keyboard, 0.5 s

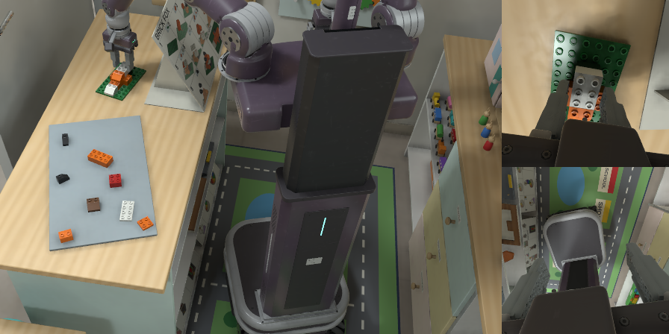R 297 1106 1479, 0 100 0, 98 0 18, 94. L -333 1229 1494, 0 100 0, 93 0 -36, 39. Base. Camera 2065, 5 75 66, 100 -6 0

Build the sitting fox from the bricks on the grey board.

L> d15 r21 s98 q4 z13
